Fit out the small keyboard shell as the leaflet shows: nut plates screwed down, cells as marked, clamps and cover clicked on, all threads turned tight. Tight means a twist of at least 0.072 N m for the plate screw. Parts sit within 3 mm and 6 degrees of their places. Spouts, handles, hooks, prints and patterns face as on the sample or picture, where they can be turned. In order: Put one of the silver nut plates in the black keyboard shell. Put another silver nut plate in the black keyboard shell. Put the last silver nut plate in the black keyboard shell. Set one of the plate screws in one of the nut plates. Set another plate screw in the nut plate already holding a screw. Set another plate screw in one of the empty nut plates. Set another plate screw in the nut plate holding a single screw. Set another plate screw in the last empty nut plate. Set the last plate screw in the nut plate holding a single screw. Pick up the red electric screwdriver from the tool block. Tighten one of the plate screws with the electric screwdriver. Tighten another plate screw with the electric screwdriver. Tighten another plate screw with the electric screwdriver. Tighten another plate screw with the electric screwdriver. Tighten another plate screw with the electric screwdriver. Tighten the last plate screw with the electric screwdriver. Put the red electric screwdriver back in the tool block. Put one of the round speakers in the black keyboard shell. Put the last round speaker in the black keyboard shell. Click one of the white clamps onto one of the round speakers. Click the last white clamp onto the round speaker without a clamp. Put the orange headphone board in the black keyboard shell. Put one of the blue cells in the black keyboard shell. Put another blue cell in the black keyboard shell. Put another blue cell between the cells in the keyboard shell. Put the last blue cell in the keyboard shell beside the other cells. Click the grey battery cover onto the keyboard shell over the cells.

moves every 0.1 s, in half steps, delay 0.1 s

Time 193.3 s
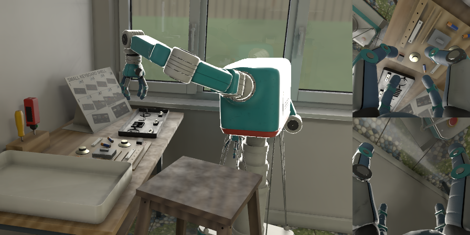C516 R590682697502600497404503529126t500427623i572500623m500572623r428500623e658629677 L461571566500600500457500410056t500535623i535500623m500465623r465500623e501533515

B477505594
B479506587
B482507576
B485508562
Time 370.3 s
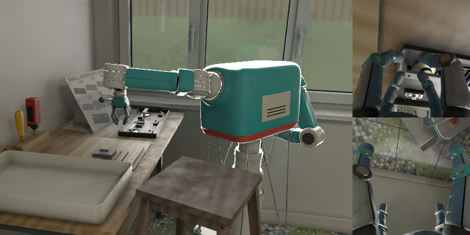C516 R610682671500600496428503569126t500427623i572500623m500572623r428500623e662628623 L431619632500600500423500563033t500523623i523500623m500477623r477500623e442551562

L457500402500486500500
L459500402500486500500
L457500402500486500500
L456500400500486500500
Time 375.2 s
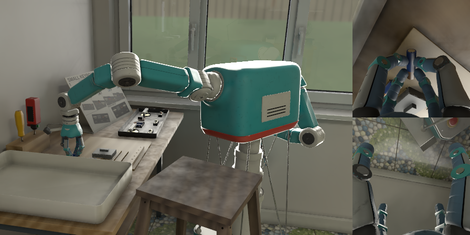C516 R610682671500600496428503569126t500427623i572500623m500572623r428500623e662628623 L399626557500600500405500531015t500513622i515500623m500485623r486500622e456540529

L529460564500510500500
L539486587500512500500
L543498598500514500500
L544500600500516500500
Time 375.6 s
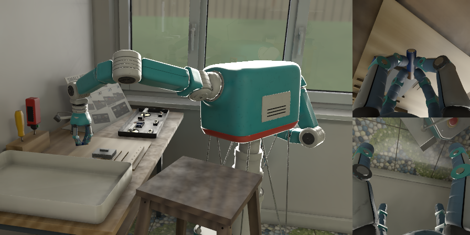C516 R610682671500600496428503569126t500427623i572500623m500572623r428500623e662628623 L406619572500600500408500538015t500513622i515500623m500485623r486500622e457538529

L543500598502516500500e475514533
L546500600502514498500
L546500600500514500500
L545502598500514500500
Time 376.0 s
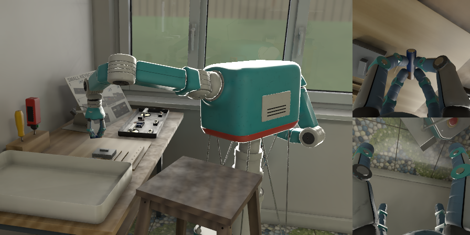C516 R610682671500600496428503569126t500427623i572500623m500572623r428500623e662628623 L416620594500600500412500548015t500513622i515500623m500485623r486500622e452541535

L543500598502514500500
L545500598500514500500
L545500598500516500500
L545500598500516500500
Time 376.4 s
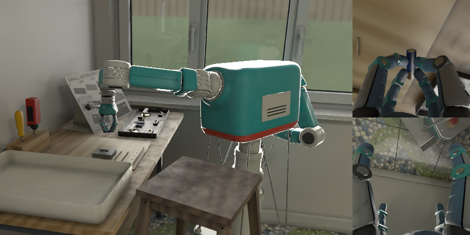C516 R610682671500600496428503569126t500427623i572500623m500572623r428500623e662628623 L425621616500600500418500558015t500513622i515500623m500485623r486500622e445547547

L545500598500514500500
L545500598500514500500t500489494i479499487r521499487e486518586
L545500598502514500500
L543500596502516500500
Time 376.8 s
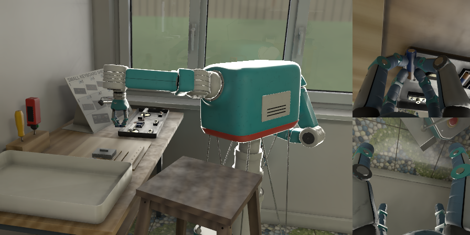C516 R610682671500600496428503569126t500427623i572500623m500572623r428500623e662628623 L436621640500600500426500567015t500513622i515500623m500485623r486500622e441554570

L543500596500516500500
L545498598500514500500i479499487m500521486r521499487
L545500594500514500500i479499487r521499487
L539500587500514502500i479499487r521499487
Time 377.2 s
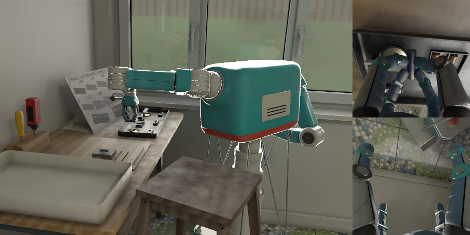C516 R610682671500600496428503569126t500427623i572500623m500572623r428500623e662628623 L446622661500600500434501575015t500513622i515500623m500485622r486500622e443558590

L532498568502510502500i479499487r521499487
L522498545502506500500i479499487r521499487
L510498521i479499487r521499487
L503498506i479498487r521498487
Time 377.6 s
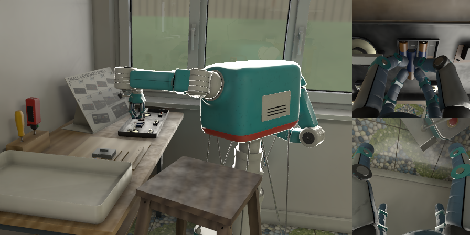C516 R610682671500600496428503569126t500427623i572500623m500572623r428500623e662628623 L450622672500600500438500579015t500513622i515500623m500485622r486500622e447560600

Li479498487m500522486r521498487
Li479498487r521498487
L500500498t500489495i479498487r521498487
L502518498i479498487r521498487
L502534498498498500500i479498487r521498487
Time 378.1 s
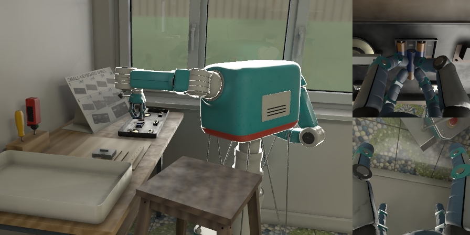C516 R610682671500600496428503569126t500427623i572500623m500572623r428500623e662628623 L450624672500600500438500579015t500513622i515500623m500485622r486500622e447561600

L502532500i479498487r521498487
L500520500i479498487r521498487
L502510500i479498487r521498487
Li479498487r521498487
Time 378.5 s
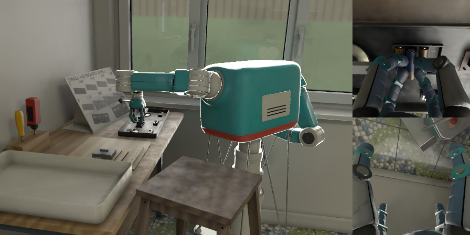C516 R610682671500600496428503569126t500427623i572500623m500572623r428500623e662628623 L450629672500600499438501578015t500513622i515500623m500485622r486500622e447563601

Li479498487r521498487
Li479498487r521498487
Lt500492496i483498491m500517490r516498491
Lt500497498i494499497m500506497r506499497
Lt500501500i501500500m500499500r499500500
Lt500502500i502500500m500498500r498500500
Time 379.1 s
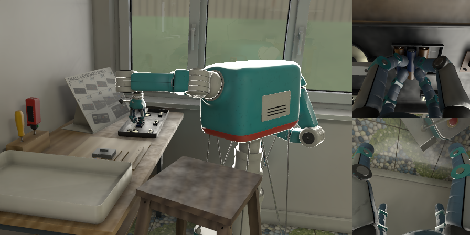C516 R610682671500600496428503569126t500427623i572500623m500572623r428500623e662628623 L451630672500600499438500578016t500514622i515500623m500485622r485500623e447563601

L500498498t500503500i504500500m500496500r496500500
Lt500504500m500497500
Li504500500
Lm500498501
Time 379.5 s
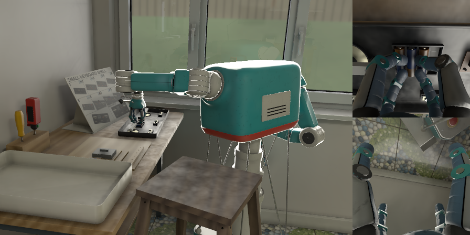C516 R610682671500600496428503569126t500427623i572500623m500572623r428500623e662628623 L451629672500600500438500578021t500517622i517500622m500482622r482500622e447563601

L500496500t500502501i504500501
L500490500m500498501
L498482500i502500501m500498501
L498484500m500499500r499500500
hold
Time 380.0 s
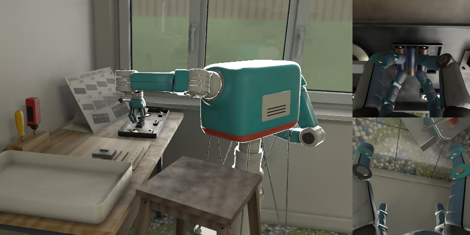C516 R610682671500600496428503569126t500427623i572500623m500572623r428500623e662628623 L450628672500600499438500578025t500519623i520500623m500481623r481500622e447563601

Lt500501500
hold
Lt500497500i496500500m500503500r503500500
Lt500496500i495500500m500504500
Lt500496500i495500500m500504500r504500500
Lt500496500i495500500m500504500r504500500
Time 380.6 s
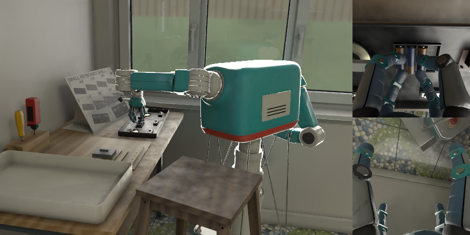C516 R610682671500600496428503569126t500427623i572500623m500572623r428500623e662628623 L450627672500600499438500578022t500517623i518500623m500482623r482500623e447562601

Lt500496500i495500500m500504500
Lt500496500i495500500m500505500r504500500
Lt500496500i495500500m500505500r504500500
Lt500496500i494500500m500505500r504500500
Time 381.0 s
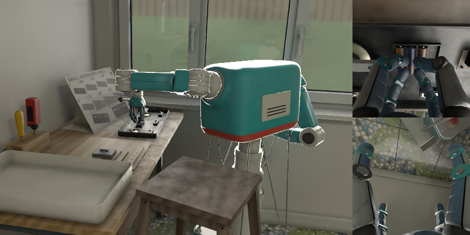C516 R610682671500600496428503569126t500427623i572500623m500572623r428500623e662628623 L450627672500600499438500578011t500512623i512500623m500487623r487500623e447562601

Lt500496500i494500500m500505500r504500500
Lt500496500i494500499m500505500r504500500
Lt500496500i494500499m500505500r504500500
Lt500495500m500506499r505500500
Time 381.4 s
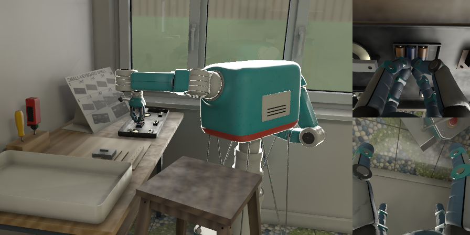C516 R610682671500600496428503569126t500427623i572500623m500572623r428500623e662628623 L450627672500600499438500578004t500508623i508500624m500491624r490500623e447562601

Lr506500500
Lt500497499r503500499
Lt500494497i490500495m500510496r508500496
Lt500493496m500510495
Li490500495
L502504498t500494497
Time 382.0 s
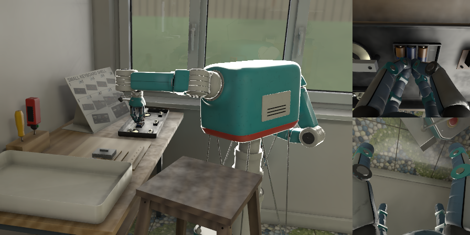C516 R610682671500600496428503569126t500427623i572500623m500572623r428500623e662628623 L450627672500600499438500578000t500506624i507500625m500494625r492500624e447562601

L502510498
L502514500
L500518500
L500524500i491500495m500508496
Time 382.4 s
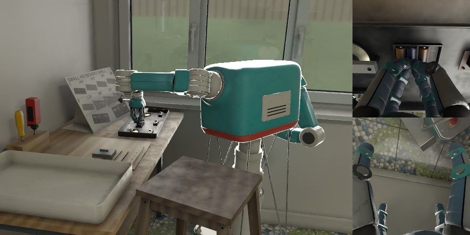C516 R610682670500600496428503569126t500427623i572500623m500572623r428500623e662628623 L450628672500600500438500578000t500506624i507500625m500494624r492500624e447563601

L500530500r507500496
Lt500495497m500508496
hold
Lt500489494i484500491m500516491r515500492
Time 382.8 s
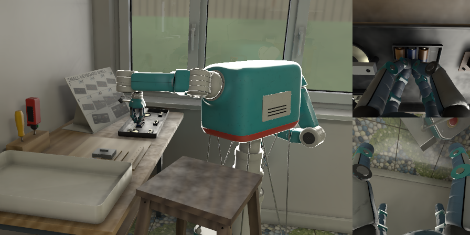C516 R610682670500600496428503569126t500427623i572500623m500572623r428500623e662628623 L450629672500600500438500578000t500506624i507500624m500494624r493500623e447563601

Lt500484490i476500484m500524484r522500485
Lt500482488i474500482m500526482r524500483
L502526500i473500482
L502524500t500483489i474500482r523500484
L502510500t500491493i483500489m500516489r514500490
L502492500t500506498i502500497m500497497r497500497
L502466500t500517500i516500499m500484499r485500500
